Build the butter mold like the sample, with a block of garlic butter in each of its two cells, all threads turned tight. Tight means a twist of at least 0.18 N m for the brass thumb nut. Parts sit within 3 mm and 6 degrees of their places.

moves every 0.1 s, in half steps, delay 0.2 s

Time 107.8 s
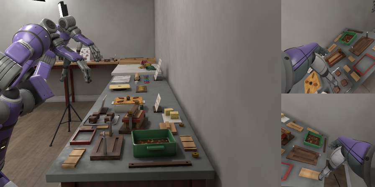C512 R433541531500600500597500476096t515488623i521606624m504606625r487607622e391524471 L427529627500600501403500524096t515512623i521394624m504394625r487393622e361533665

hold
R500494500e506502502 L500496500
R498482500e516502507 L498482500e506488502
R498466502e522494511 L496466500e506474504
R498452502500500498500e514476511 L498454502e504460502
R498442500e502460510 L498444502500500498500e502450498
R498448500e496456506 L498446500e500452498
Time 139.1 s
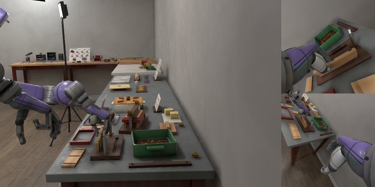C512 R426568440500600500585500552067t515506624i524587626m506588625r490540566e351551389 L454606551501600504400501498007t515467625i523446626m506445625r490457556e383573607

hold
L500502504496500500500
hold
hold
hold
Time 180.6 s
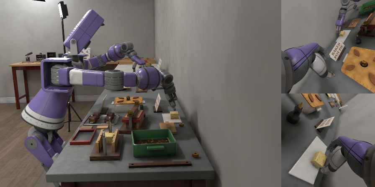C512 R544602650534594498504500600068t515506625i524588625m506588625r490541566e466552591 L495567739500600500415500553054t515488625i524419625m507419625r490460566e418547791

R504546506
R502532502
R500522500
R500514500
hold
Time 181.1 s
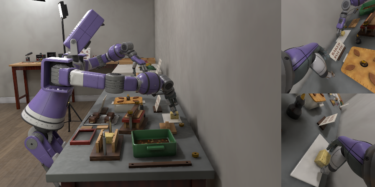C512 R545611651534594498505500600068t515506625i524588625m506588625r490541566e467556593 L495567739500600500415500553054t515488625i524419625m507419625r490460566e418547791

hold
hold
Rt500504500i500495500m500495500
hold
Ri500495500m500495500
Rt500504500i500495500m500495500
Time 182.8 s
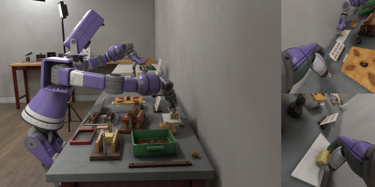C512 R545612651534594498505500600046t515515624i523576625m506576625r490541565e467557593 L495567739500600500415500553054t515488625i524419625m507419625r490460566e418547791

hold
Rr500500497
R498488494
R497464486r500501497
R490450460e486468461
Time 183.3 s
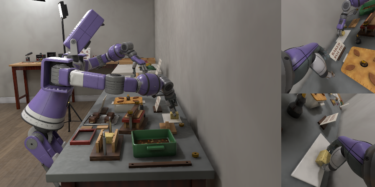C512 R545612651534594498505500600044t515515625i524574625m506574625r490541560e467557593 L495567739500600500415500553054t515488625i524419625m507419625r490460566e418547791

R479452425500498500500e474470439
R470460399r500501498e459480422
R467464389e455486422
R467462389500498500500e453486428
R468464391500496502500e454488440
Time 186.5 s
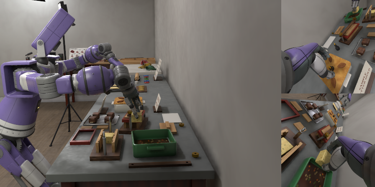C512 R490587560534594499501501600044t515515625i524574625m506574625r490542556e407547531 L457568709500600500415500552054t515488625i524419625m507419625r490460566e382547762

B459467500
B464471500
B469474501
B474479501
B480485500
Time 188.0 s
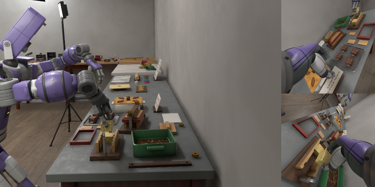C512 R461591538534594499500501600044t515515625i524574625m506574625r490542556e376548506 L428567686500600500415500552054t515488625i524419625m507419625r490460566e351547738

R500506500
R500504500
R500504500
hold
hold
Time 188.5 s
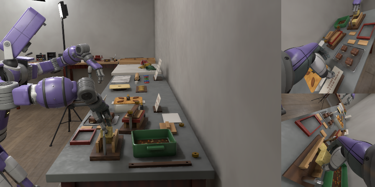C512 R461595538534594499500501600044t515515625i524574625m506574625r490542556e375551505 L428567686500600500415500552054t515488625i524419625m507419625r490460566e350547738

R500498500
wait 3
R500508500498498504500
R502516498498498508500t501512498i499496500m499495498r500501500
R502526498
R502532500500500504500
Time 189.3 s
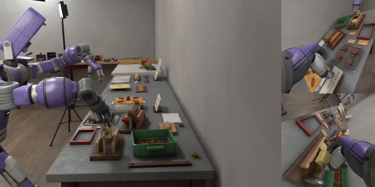C512 R461596537534594499500501600044t515515625i524574625m506574625r490542556e376551506 L428567686500600500415500552054t515488625i524419625m507419625r490460566e351547738

R500536500
R500536500
R500532500
R498528500
R500520500
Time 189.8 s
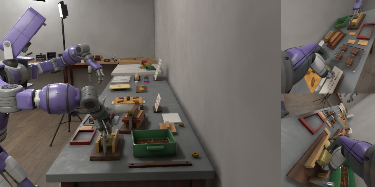C512 R461605537530595499499502600044t515516624i523575626m506575625r490543556e378554508 L428567686500600500415500552054t515488625i524419625m507419625r490460566e351547738

R500514500t500510499i500494499
Re500496500
R500506500
hold
hold
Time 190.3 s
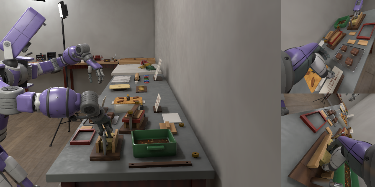C512 R461609537530595499499501600044t515516624i524575625m505575625r490543556e378556508 L428567686500600500415500552054t515488625i524419625m507419625r490460566e351547738

Rt500509499i500496499m500496499
Rt500503500i500499500m500499500
Rt500499500i500501500m500501500
Rt500499500i500501500m500501500
Rt500498500i500502500m500502500
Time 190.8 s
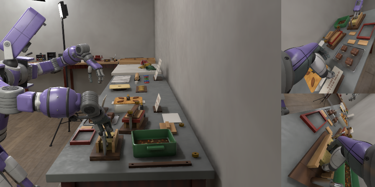C512 R461609537530595499499502600045t515515625i524575625m505575625r490543556e378555508 L428567686500600500415500552054t515488625i524419625m507419625r490460566e351547738

Rt500498500i500502500m500502500
Rt500497500i500504500m500504500
Ri500503500
Rt500499500m500502500
hold
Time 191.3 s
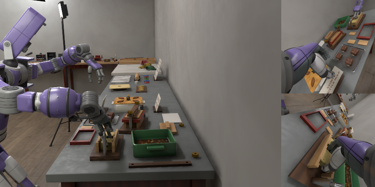C512 R461609537530595499499502600051t515512625i524578625m505578625r490543556e378555508 L428567686500600500415500552054t515488625i524419625m507419625r490460566e351547738

R500494500
R500466500t500501500i500501500m500501500r500498504
R500434500r500497506
R500412500t500501500m501501500r500497507
R500410500r500499506
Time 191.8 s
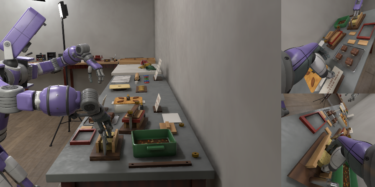C512 R461605537530595499499502600054t515511624i524580625m506580625r490542558e378555508 L428567686500600500415500552054t515488625i524419625m507419625r490460566e351547738

R500428500r500500504e504468502
R500450500r500500503e502474502
R500476500
hold
hold
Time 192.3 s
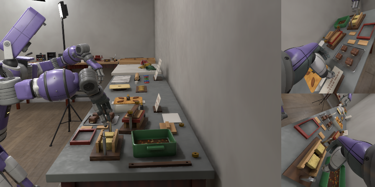C512 R461587537530595499499502600054t515512624i524581625m506581625r490540565e378547507 L428567686500600500415500552054t515488625i524419625m507419625r490460566e350547738

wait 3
R500500500t500498501i499504501m499496499
Rt500491501i496512501m499483489
Rt500482500i495518500m499469472
Rt500479498i493516499m500468458
Ri494514497m501482464
Rm501493477
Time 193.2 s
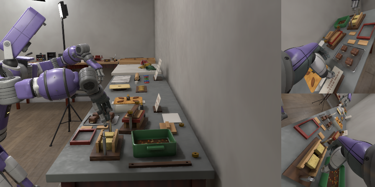C512 R461587537530595499499502600058t515507625i522589627m505570619r490540566e378546508 L428567686500600500415500552054t515488625i524419625m507419625r490460566e350547738

hold
Rm500499496
R500498504502502500500t500502501i500497501
R495490526508512506500t500507501i500492502
R492482552513526515500t500511501i500489501
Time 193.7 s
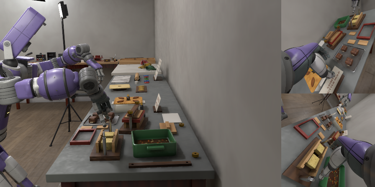C512 R461587537530595499499502600071t515488623i515606624m506544576r490540566e378546508 L428567686500600500415500552054t515488625i524419625m507419625r490460566e350547738

R487474578521538523500t500513501i500488501
R484470593527546525500i500490500e488490492
R482474599531550527500i500495500e490490492
R482480601531552529500t500503498i500497500e490492494
R482488603531552529500t500498500i500495500m500500499e498496498
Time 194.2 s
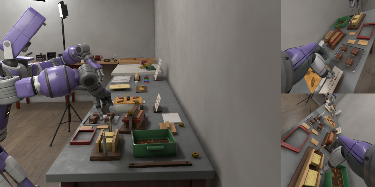C512 R458582552518598506524490597050t515503626i515591626m506544575r490540566e377545507 L428568686500600500415500552054t515488625i524419625m507419625r490460566e350547738

R482496605531552527500t500499500i500499500e500492500
R480510599531550527500t500501500i500499500e502490502
R480514595531550527500t500508500i500496500m500500499r500500499e504490504
R482532587531550529500t500502500i500501500m501500500r500500501e510494508
R485546583529550529500i500502500m500500501r500500501
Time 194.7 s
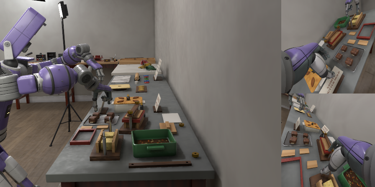C512 R452580579500596528568479571047t515503625i515587626m506544574r490540566e376543506 L428567686500600500415500552054t515488625i524419625m507419625r490460566e351547738

R485558573529550527500m500500501r500500501
R483566567529548525500e519530515
R483578565529548527500e523566519
R485580565529550527500
R490572552523540521500
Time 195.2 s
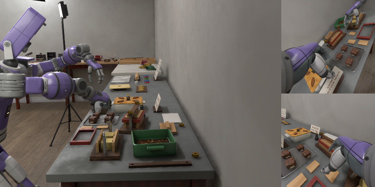C512 R447591600495585552594487531045t515505625i515588626m506544574r490540567e380544510 L428567686500600500415500552054t515488625i524419625m507419625r490460566e351547738

R495560534515528513500
R499542514508514506500
R500528504
R500514500
hold
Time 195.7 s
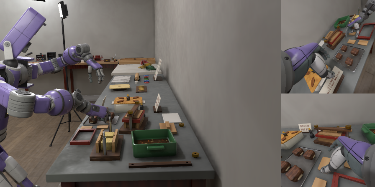C512 R445608612499575567600500501046t515505625i515588626m506544574r490540567e384562515 L428567686500600500415500552054t515488625i524419625m507419625r490460566e351547738

hold
hold
hold
R500522500
R500544500500502500500e498522506
R500546500
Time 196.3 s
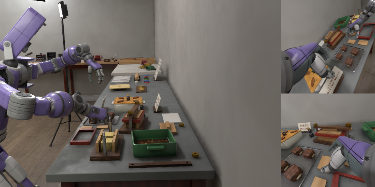C512 R445610613500574567600500500046t515505625i515588626m506544574r490540567e384563515 L428567686500600500415500552054t515488625i524419625m507419625r490460566e351547738

R500532500
R500522500
R500514500
hold
Rt499499500i500499500
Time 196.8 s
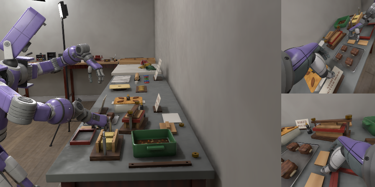C512 R445619612500574567600500500046t515505625i515588626m506544574r490540567e383568517 L428567686500600500415500552054t515488625i524419625m507419625r490460566e350547738

Rt499504500i500495500m500500499r500500499
Rt499510500i500489500m500500497r500500497
Rt500517499i501483499
Rt500518499i501483499m500500497r500500497
Rt500517498i501483498m500500497r500500497
R498504500500500500500t499517498i501482498m500500497r500500497
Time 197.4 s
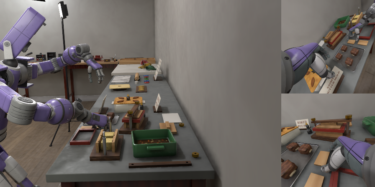C512 R445619612500574567600500500038t517510625i516582626m506544572r490540564e383568517 L428567686500600500415500552054t515488625i524419625m507419625r490460566e350547738

Rt499517498m500500497r500500497
Rm500500497r500500497
R500486496496500500500
R502452490492500502500m500500497r500501497
R507414474482500501500
R512390452466498503500t501517498i501482497m501500497e510390488
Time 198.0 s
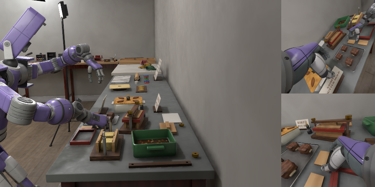C512 R445618612500575566600500500036t516511625i516581626m506544567r490540559e383568516 L428568686500600500415500552054t515488625i524419625m507419625r490460566e350547738

R513380438454498504500m500501498r500501499e506376492
R513376434450498506500e504384504
R513384430450498506500e500402510
R517390425450498506500r500501499e498414512
R518414415450498506500e494432512
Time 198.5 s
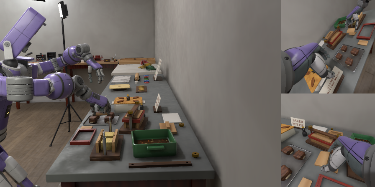C512 R448593599499591542600502500037t515510625i515580625m506545563r490542557e385544514 L428567686500600500415500552054t515488625i524419625m507419625r490460566e351547738

R520438403450498506500e492448508
R523468387450498506500e490466502
R527486377450498504500
R527510373450498504500
R527526377452500504500
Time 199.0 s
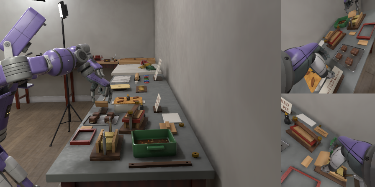C512 R452573575494600500600506500037t515510625i515580625m506545563r490543556e383528516 L428567686500600500415500552054t515488625i524419625m507419625r490460566e351547738

R525542379450500504500e498510494
R523558383450498504500e502510498
R520564397454498504500
R517564417464498503500
R512550448476500501500
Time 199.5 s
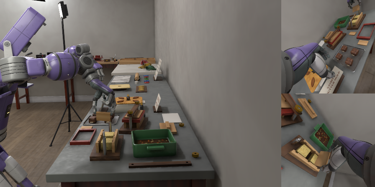C512 R459580542491590458600509498037t515510625i515580625m506545563r490543556e381529514 L428567686500600500415500552054t515488625i524419625m507419625r490460566e350547738

R505534476
R502516496
R500508502
R500506502
hold
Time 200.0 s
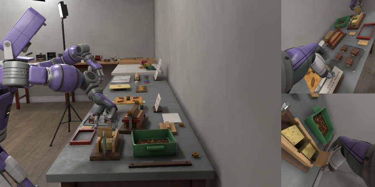C512 R462591529489581442599510496037t515510625i515580625m506545563r490543556e383533514 L428567686500600500415500552054t515488625i524419625m507419625r490460566e351547738

hold
hold
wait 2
R500506502502498500500
R500510502
R500512502502500498500
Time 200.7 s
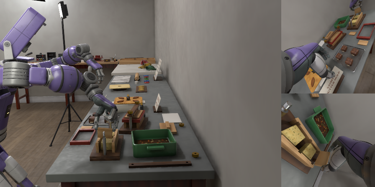C512 R462592529490581442599510496037t515510625i515580625m506545563r490543556e383533514 L428567686500600500415500552054t515488625i524419625m507419625r490460566e351547738

R500512500
R500510498
R500506494502500500500
R502504492
R502502494t502518498m500500499
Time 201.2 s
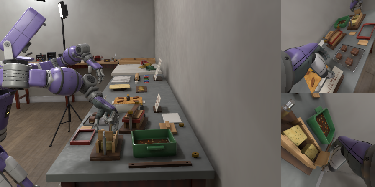C512 R462595529491582443600509497037t515510625i515580625m506545563r490543556e383535514 L428567686500600500415500552054t515488625i524419625m507419625r490460566e351547738

R502502498500500496500
R498502500498502490500
R494502502499504486500
R492502502499504486500
R494502500498498490500
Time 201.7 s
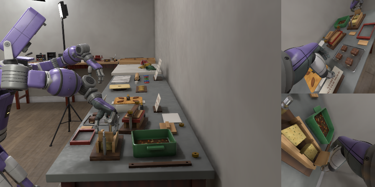C512 R462595528493582443600506496037t516510625i515580625m506545562r490543556e382536513 L428567686500600500415500552054t515488625i524419625m507419625r490460566e351547738

R496502498498494496500
R498504500496490500500
R498506502492490502500
R500510510480494501500e519496519
R501514516470500501500e535498535
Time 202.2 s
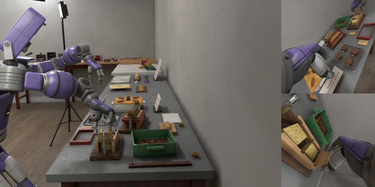C512 R461596528500581442600499499037t516510625i515580625m506545562r490543556e380537510 L428567686500600500415500552054t515488625i524419625m507419625r490460566e351547738

R501518516474502499500e535504535
R500522510482502499500e525510525
R500526504e513512513
R500526502e508512506
R500512500e504504504
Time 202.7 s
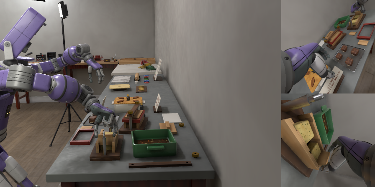C512 R461600531501568427600499500037t517510625i515580625m506545562r490543556e386537516 L428568686500600500415500552054t515488625i524419625m507419625r490460566e351547738

hold
R500500500t500518498i502483498
hold
hold
hold
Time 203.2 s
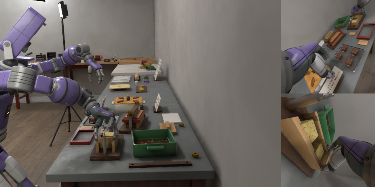C512 R461603531501568427600499500037t517510625i515580625m506545562r490543556e387538517 L428567686500600500415500552054t515488625i524419625m507419625r490460566e351547738

R500498500t500509499i501491499
R500496500t501500500i499500500
R500496500t500499500i500501500
R500494500t500499500i500502500
R500482500t500498500
R500466504502500500500t500497500i500502500
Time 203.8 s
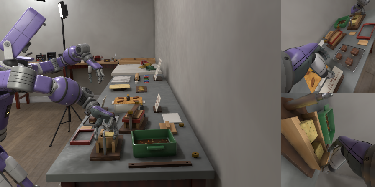C512 R461602531501568427600499500039t517509624i515582625m506545562r490543556e386538517 L428567686500600500415500552054t515488625i524419625m507419625r490460566e351547738

R501446522514500501500t499494500i500507500m500499504r500499504
R500436544532500501500t499496500i500506500m500499506r500498506
R501440572550500500500t499498500r500498508e488474492
R500458592562500501500t499503500i500497500m500500509r500499507e494486496
R502488602568500501500t499504500i500495500e496504494
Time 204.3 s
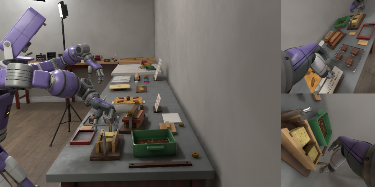C512 R461593535501576435600499500047t516504625i515588625m506544566r490542559e384534515 L428567686500600500415500552054t515488625i524419625m507419625r490460566e351547738

R502522600570500501500t500504500i500495500e498524492
R501548582564500501500t500504500i500495500e496536488
R501556562554500500500t500504500i500495500
R501548534534500499500i500495500
R499530514t500503500i500495500
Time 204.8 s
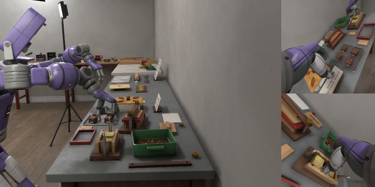C512 R461593561500599485600500500041t515508625i515584625m506544574r490540566e383536514 L428568686500600500415500552054t515488625i524419625m507419625r490460566e351547738

R500512502t500503500i500495500
R500508500t500504500i500495500
Rt500504500i500495500
Rt500504500i500495500
Rt500504500i500495500
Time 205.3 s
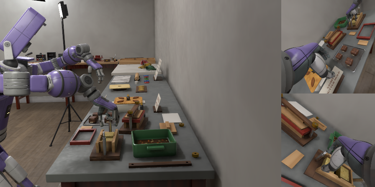C512 R461600566500600500600500500032t515513625i515576625m506544574r490541566e383541513 L428567686500600500415500552054t515488625i524419625m507419625r490460566e351547738

Rt500505500i500495500
Rt500505500i500495500
Rt500505500i500495500
Rt500505500i500495500
Rt500505500i500495500
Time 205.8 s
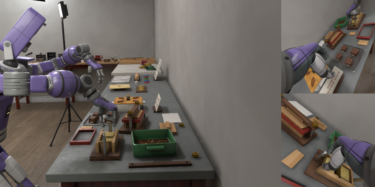C512 R461600566500600500600500500022t515519625i516569626m506544574r490541566e383541513 L428567686500600500415500552054t515488625i524419625m507419625r490460566e351547738

Rt500505500i500495500
Rt500505500i500494500
Rt500505500i500494500
Rt500506500i501494500
Rt500505500i501494500
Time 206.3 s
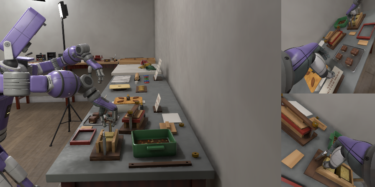C512 R461600566500600500600500500013t515525625i516562626m506544574r490541566e383541513 L428567686500600500415500552054t515488625i524419625m507419625r490460566e351547738

Rt500506500i501494500
Rt499506500i500494500
Rt499506499
Rt500506500
Rt500505500
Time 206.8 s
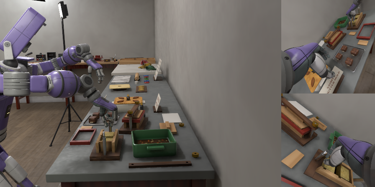C512 R461600566500600500600500500000t515534625i517553626m506544574r490541566e383541513 L428567686500600500415500552054t515488625i524419625m507419625r490460566e351547738

Rt500505500
R500502500t500503499i500498500
R500516500t501505498i501495499m500500498r500500499
R500530500500502500500t501505498i501494498m500500497r500500497
R500534500m500500497
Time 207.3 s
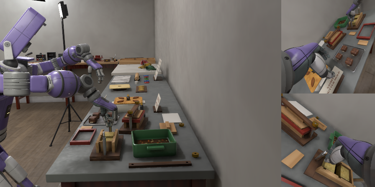C512 R461600566500600500600500500000t515540625i516552626m506544574r490541566e383541513 L428567686500600500415500552054t515488625i524419625m507419625r490460566e351547738

R500528500m500500497r500500497
R500520496t501505499i500499500r500500499
R500512494i500501500m500499500r500500501
R500506492t500505499m500500502
R498502490t500505499i500499500
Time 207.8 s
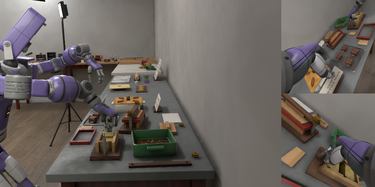C512 R461607566500600500600500500000t515538625i517549625m506544571r490541562e384545513 L428567686500600500415500552054t515488625i524419625m507419625r490460566e351547738

R500500490t500503499i500501500r500500501
R500498490t500504499m500500501r500500501
R500496494t501507498i501496498m500500499r500500499
R500490498m500500498
R500474500m500500497r500500497
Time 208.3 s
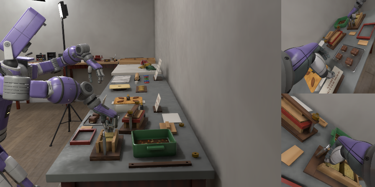C512 R461608564500600500600500500000t515540625i517552626m506544572r490541564e383545512 L428567686500600500415500552054t515488625i524419625m507419625r490460566e351547738

R500460500i501495499m500500497r500501498e500476502
R500462500
R500476502t501504498
R500490500r500500499
R500494500
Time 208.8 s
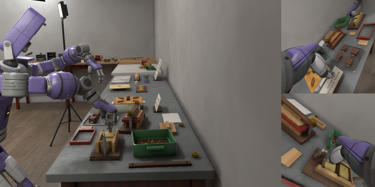C512 R461601563500600500600500499000t515541624i517552626m506544569r490541561e382541512 L428567686500600500415500552054t515488625i524419625m507419625r490460566e351547738

R500496500
Rt500505499i500496499
hold
hold
Rt501505498i501497499
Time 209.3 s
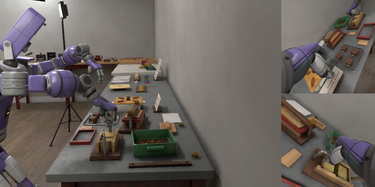C512 R461599563500600500600500499000t514540624i517551626m506544569r490541560e382541511 L428567686500600500415500552054t515488625i524419625m507419625r490460566e351547738

hold
Rt501504498i501498499
Rt500503499i500500499r500500501
Rm500500501
Rm500500502r500500502
Ri500501500
Rm500500502r500499502
hold
Ri500502500
Rt501504498
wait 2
Rt500505498i500500499
R500494502496500502500t500504499i500501500m500500499r500501499
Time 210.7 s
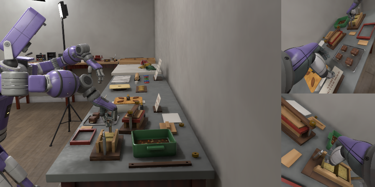C512 R461599563500600500600500499000t514538624i518550625m506544571r490540563e382541511 L428567686500600500415500552054t515488625i524419625m507419625r490460566e351547738

R498478508482502501500t500492501i499513503m500499500r500501500
R495458516466504503500t500472502i498530504m500500502r500500502
R495438524450506502500t500460500i498542502m500500503r500499503
R493430528442506504500i498537499m500500503
R491434534438508503500t500482498i499522497e550440598
